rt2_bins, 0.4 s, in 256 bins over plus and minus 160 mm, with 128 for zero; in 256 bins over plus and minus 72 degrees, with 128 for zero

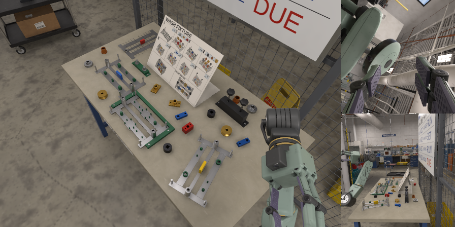R 528 -71 537, -97 -17 15, 22 -56 80, 52. Base. Camera 383 86 958, 53 24 -81, 41 -91 0

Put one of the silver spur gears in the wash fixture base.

0 157 91 102 159 129 154 145 128 128 128
